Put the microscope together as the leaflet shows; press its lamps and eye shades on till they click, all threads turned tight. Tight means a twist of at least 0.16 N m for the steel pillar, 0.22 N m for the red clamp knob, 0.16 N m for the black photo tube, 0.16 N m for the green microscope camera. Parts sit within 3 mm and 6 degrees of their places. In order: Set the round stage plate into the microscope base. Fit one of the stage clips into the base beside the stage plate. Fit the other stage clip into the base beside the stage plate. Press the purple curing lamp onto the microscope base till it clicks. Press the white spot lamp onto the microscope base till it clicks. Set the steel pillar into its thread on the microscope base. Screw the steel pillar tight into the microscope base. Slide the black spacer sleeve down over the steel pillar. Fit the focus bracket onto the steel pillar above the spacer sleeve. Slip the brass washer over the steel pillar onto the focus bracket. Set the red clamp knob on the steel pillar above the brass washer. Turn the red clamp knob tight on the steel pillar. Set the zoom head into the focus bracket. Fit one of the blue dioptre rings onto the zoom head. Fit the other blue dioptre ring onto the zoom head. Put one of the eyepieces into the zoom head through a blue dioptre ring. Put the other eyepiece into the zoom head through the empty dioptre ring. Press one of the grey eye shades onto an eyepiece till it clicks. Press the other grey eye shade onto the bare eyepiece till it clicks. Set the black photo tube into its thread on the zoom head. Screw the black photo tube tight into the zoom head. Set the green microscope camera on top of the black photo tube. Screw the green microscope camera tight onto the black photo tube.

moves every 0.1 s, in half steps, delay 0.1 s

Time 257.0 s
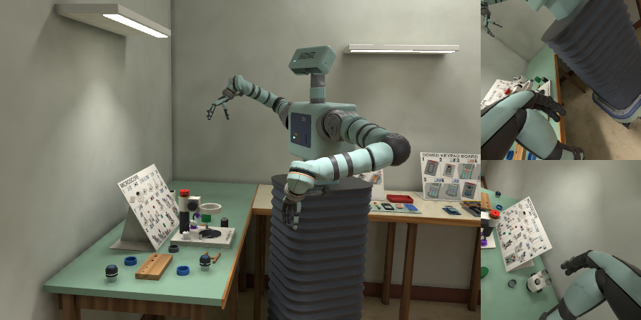C510 R474541763499600500407499463081t513490603i517589604m503577605e555525803 L543606550500600500525500403050t513492605i520430606m505430605e614545541

Ri497500500m502470463
Rm501488476
hold
Rm500499495
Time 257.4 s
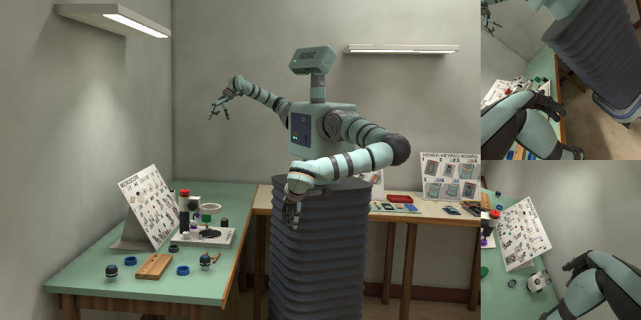C510 R474541763499600500407499463061t513489603i513589604m505537567e555525803 L543606550500600500525500403050t513492605i520430606m505430605e614545541

hold
Re492516501
Re482534501
Re477540500
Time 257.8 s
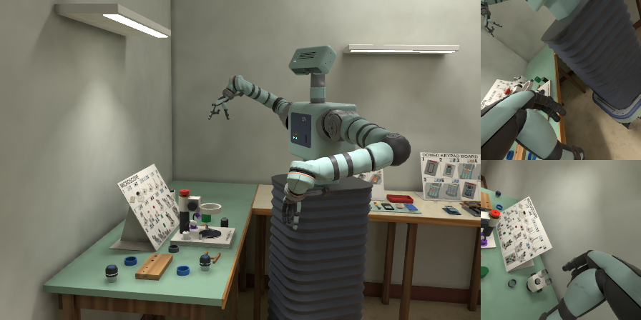C510 R474540763499600500407499463061t513489603i513589604m505537563e554528803 L543606550500600500525500403050t513492605i520430606m505430605e614545541

Re471546498
Re470546497
Re469546494 Le500500500
Re465544490
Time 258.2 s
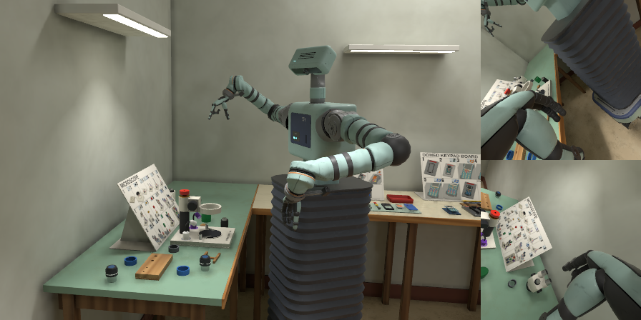C510 R474541763499600500407499463061t513489603i513589604m505537563e547539803 L543606550500600500525500403050t513492605i520430606m505430605e614545541

Re466538489
hold
hold
hold
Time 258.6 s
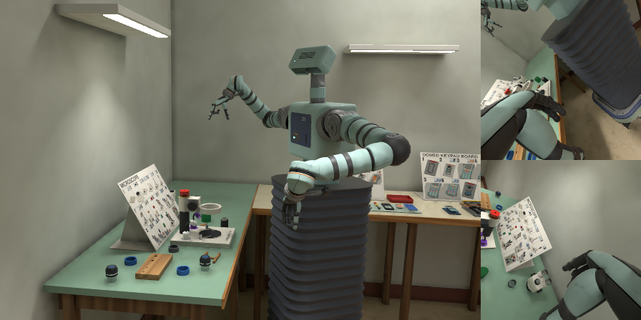C510 R474541763499600500407500463061t513489603i513589604m505537563e543544801 L542606550500600500525500403050t513492605i520430606m505430605e614545541

R481490498500502500500
R455484496500504500500
R425498495500506500500e459470491
R402518492499508502500e448474485 Le500500500
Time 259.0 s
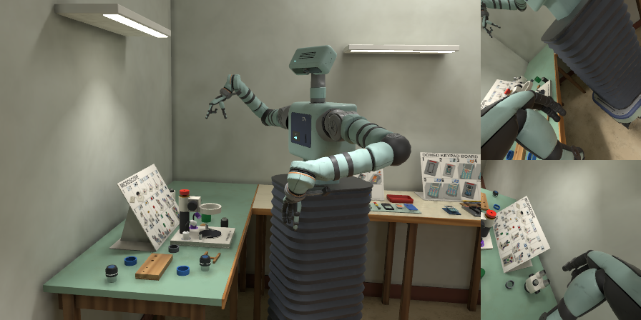C510 R467539762500600500406500465061t513489603i513589604m505537563e537538800 L543606550500600500525500403050t513492605i520430606m505430605e614545541

R393532491500510503500e448472482 Le500500500
R393544491500512503500e449472481
R398554492501514506500e446486478
R404562494499514507500e441520472
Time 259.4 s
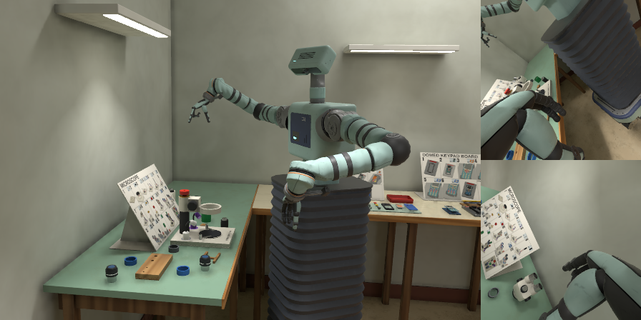C510 R444548760501600500404501473061t513489603i513589604m505537562e525532795 L542606550500600500525500403050t513492605i520430606m505430605e614545541

R411572494498514506500e437550467
R418582492499514504500e441562462
R428590492501514506500e454566462
R436600494501516506500e462568461
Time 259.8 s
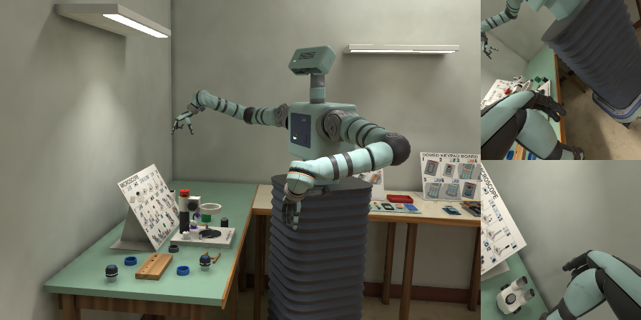C510 R424565759500600500401500483061t513489603i513589604m505537562e512544787 L542606550500600500525500403050t513492605i520430606m505430605e614544541

R448604495501516506500e471566462
R458606495500514503500
R468612496500514503500
R474614498502514504500
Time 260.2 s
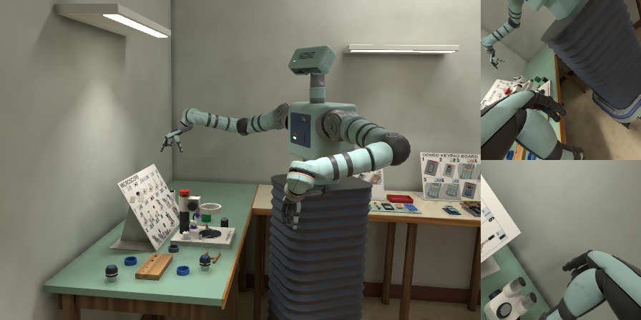C510 R413589757499600500400499495061t513489603i513589604m505537562e507557779 L542606550500600500525500403050t513492605i520430606m505430605e614544541

R481614498500512503500
R488612499500510503500
R493596499500510503500
R497580500500508503500
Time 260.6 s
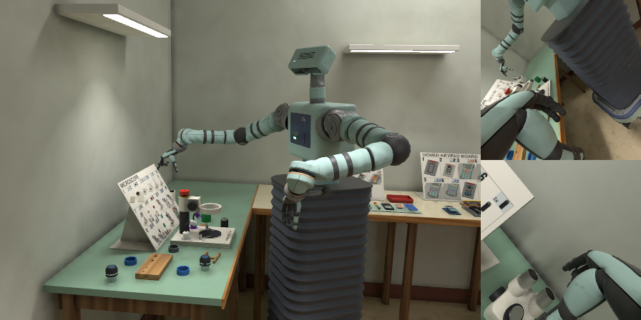C510 R409614757498600500400498503061t513489603i513589604m505537562e505567771 L542606550500600500525500403050t513492605i520430606m505430605e614544541

R500564500
R503552500500504503500
R503530500
hold
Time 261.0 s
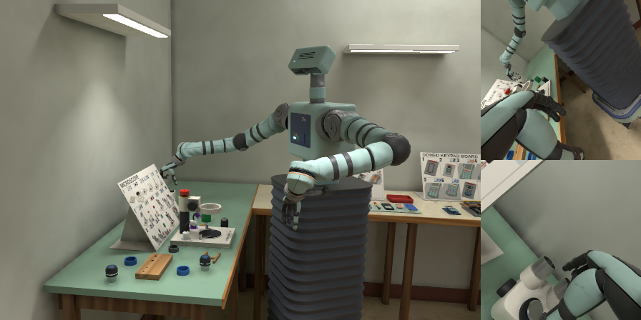C510 R408627757497600500400497507061t513489603i513589604m505537562e505572767 L542606550500600500525500403050t513492605i520430606m505430605e614544541

R503498500500500500500
hold
R502500501
R502514501
R500530500
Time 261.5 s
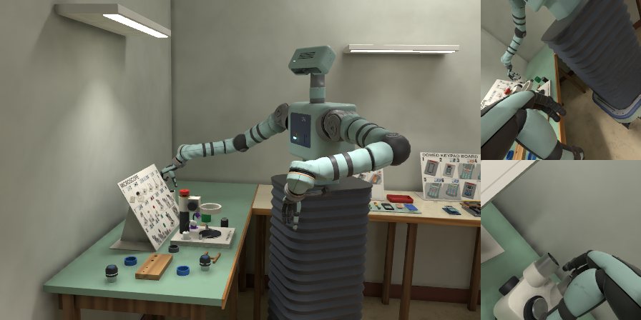C510 R408628757496600500400496507061t513489603i513589604m505537562e505573766 L542606550500600500525500403050t513492605i520430606m505430605e614544541

R502538501
R502536501
R502532501
R502528501501498498500
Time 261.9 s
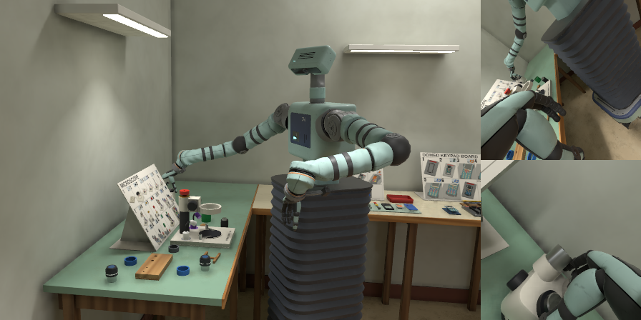C510 R408636757496600500400496507061t513489603i513589604m505537562e504575762 L542606550500600500525500403050t513492605i520430606m505430605e614544541

R502518504m501500500
Ri501498501
Ri501495501
hold
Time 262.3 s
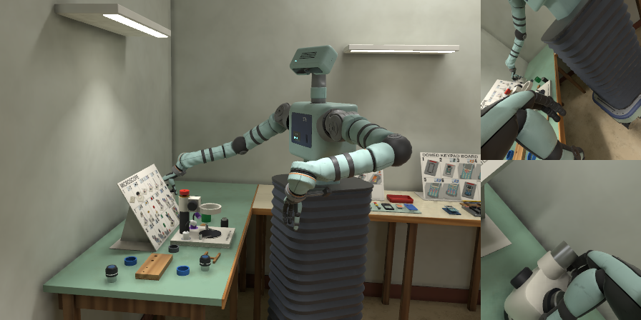C510 R408638756496600501400496506062t513489603i511588604m505537562e503575761 L543606550500600500525500403050t513492605i520430606m505430605e614544541

Ri502496501
Ri502494500m500500501
Ri502494500
Rt500502501i502499501
Rt500518504i502485502m500500499
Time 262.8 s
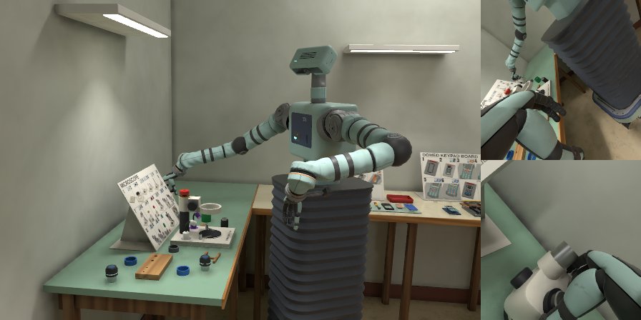C510 R408638756495600501400495506058t513488603i511580605m505537561e503575761 L543606550500600500525500403050t513492605i520430606m505430605e614544541

Rt501535504i503468499m500500497
Rt502548501i505456493
Rt501547500
Ri505456493m501500497
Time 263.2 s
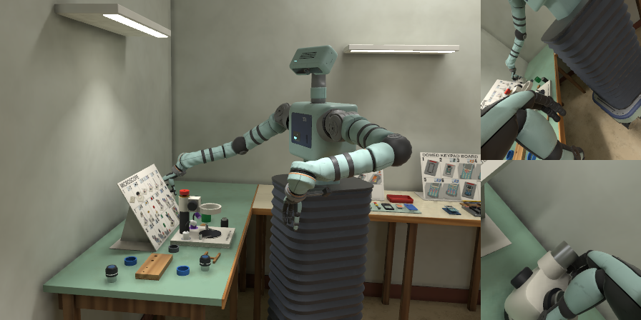C510 R408638756496600501400496506051t514495605i511579605m505537559e503575761 L543606550500600500525500403050t513492605i520430606m505430605e614544541

R501510506t499540499
R501494506
R501476506m500500498
R500462503
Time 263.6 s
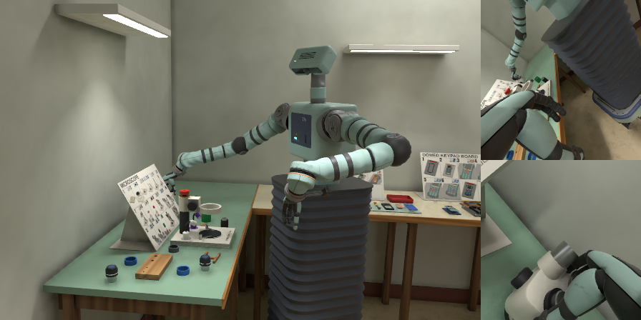C510 R408637757497600501400497506049t513497605i511579605m505538557e504575763 L542606550500600500525500403050t513492605i520430606m505430605e614544541

R503454500t501539499m500500498
R506456499
Rm500500498
hold
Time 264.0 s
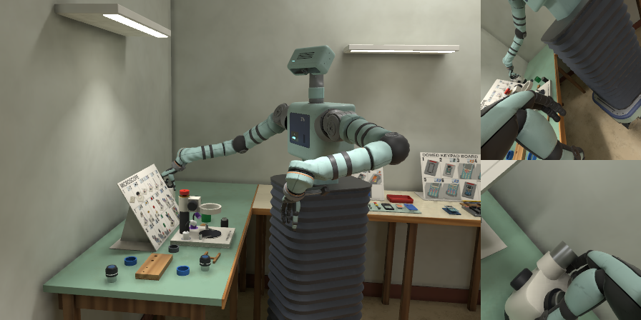C510 R408631757497600501400497506049t513497605i512579605m505538555e505573766 L542606550500600500525500403050t513492605i520430606m505430605e614544541

Rm500500498
hold
hold
R504488498
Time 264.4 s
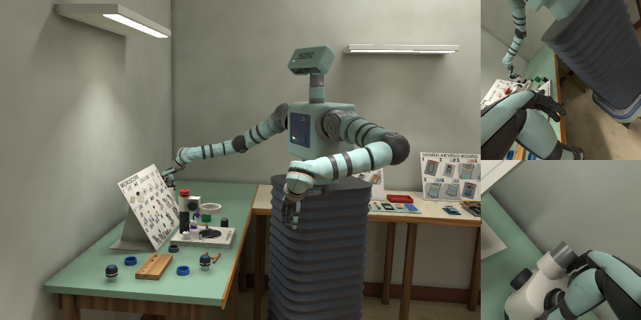C510 R408632757497600500400497506049t513497605i512579605m505538553e504573765 L542606550500600500525500403050t513492605i520430606m505430605e614544541

R504486498
hold
hold
R501490498
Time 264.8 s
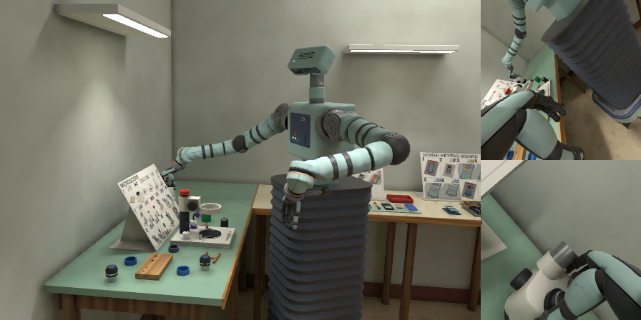C510 R408631757497600500400497506049t513497605i512579605m505538553e504573765 L542606550500600500525500403050t513492605i520430606m505430605e614544541

hold
R510478497500496500500
R519454495500486500500
R540436491502470501500
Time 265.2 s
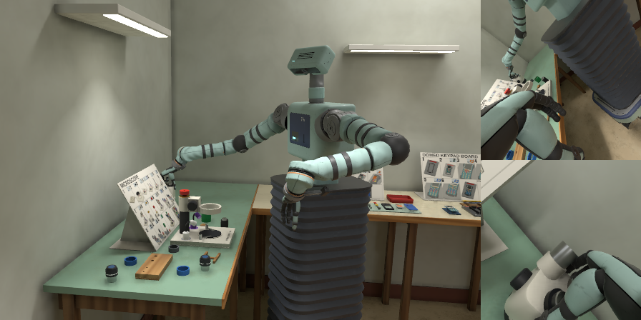C510 R409628757497600500400497502049t513497605i512579605m505538553e506572768 L542606550500600500525500403050t513492605i520430606m505430605e614544541

R567428481502456501500t502538499
R589430470501444498500
R596436461501436496500
R593444455501434496500
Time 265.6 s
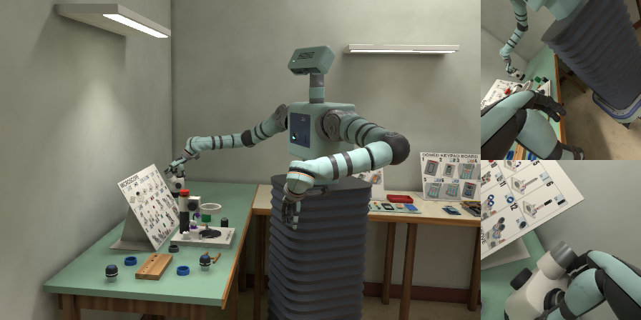C510 R426615751497600501407498462049t513497605i512579606m505538553e518566784 L542606550500600500525500403050t513492605i520430606m505430605e614544541

R585452452500434497500
R578458449500434497500
R574460446499434494500
R571462444499434494500
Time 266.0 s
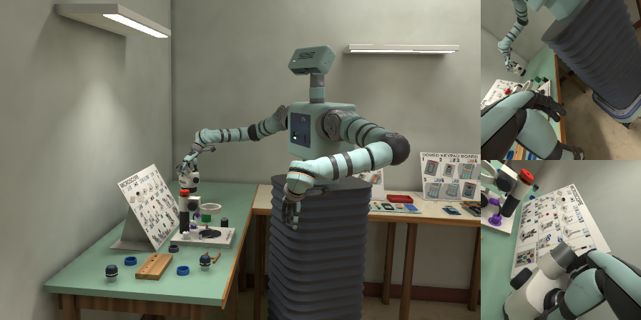C510 R443607740498600501437500423049t513497605i512579606m505538553e523560790 L542606550500600500525500403050t513492605i520430606m505430605e614544541

R567464440500434497500
R563466438500434497500
R559468434501434496500
R554468430498434496500
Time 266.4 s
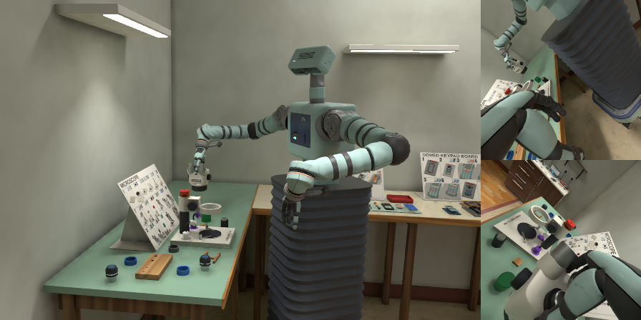C510 R457602726499600502482501402049t513497605i512579606m505538553e520558788 L542606550500600500525500403050t513492605i520430606m505430605e614544541

R550470430498434496500
R548472426500434497500
R543470422500434497500
R538472418498434496500
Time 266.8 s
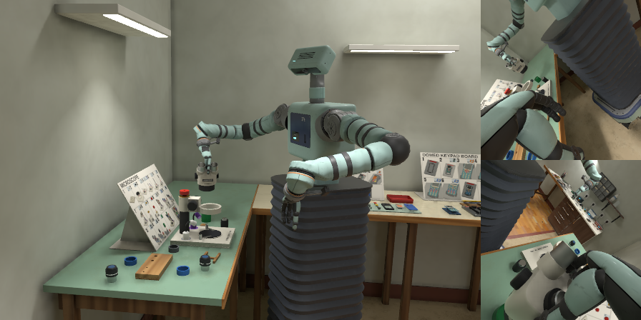C510 R467597708501600501537501407049t513497605i512579606m505538553e509559780 L542606550500600500525500403050t513492605i520430606m505430605e614544541

R533474415498434496500
R530474409498434499500t502537499i504455492
R525476406498436499500
R520478402497436498500
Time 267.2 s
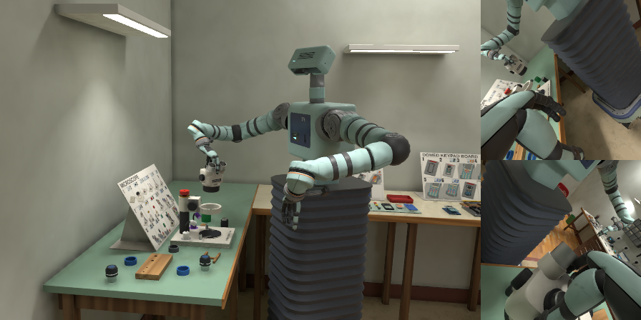C510 R472594690502600501573500432049t514497605i509579605m505538553e494560762 L542606550500600500525500403050t513492605i520430606m505430605e614544541

R515480395497436498500
R508486392498438499500
R501492394498444499500e467488356
R496502411497454500500e485492372
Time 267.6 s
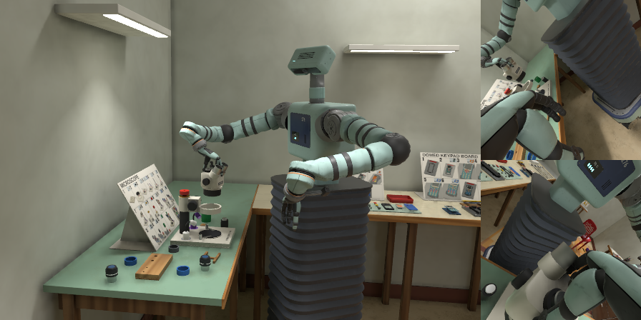C510 R474593666504600502596497473049t514497605i509579605m505538553e484557732 L542606550500600500525500403050t513492605i520430606m505430605e614544541

R495512435497466500500e498492402
R495518464499480502500t500537499e505500435
R499522489499492502500e508510471
R502514501e507512491
